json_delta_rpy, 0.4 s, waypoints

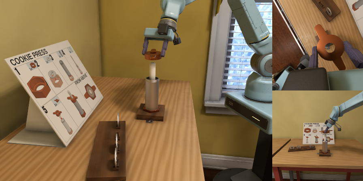R 627 118 1104, 32 37 -87, 77 -64 0, 61. Base. Camera 918 922 1256, -23 -92 -33, -97 24 0

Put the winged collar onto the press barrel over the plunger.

{"arm": {"position": {"x": 2.6, "y": 5.2, "z": -38.7}, "rotation": {"roll": -0.9, "pitch": 0.5, "yaw": 0.3}, "grip": 0.72}, "base": {"forward": 0.1, "left": 0.2, "turn_left": 0.0}}
